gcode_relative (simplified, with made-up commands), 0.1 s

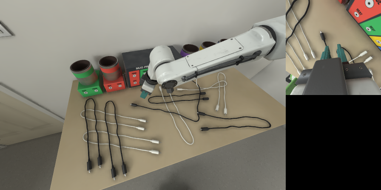R 804 94 87, 15 22 -96, 82 -57 0, 27. Base. Head -14 54. Camera 513 177 497, 56 -15 -81, -25 -97 0

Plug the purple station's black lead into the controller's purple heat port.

G91 G1 X-3.7 Y14.8 Z-3.0 A-0.1 B0.1 C0.8 S26.6
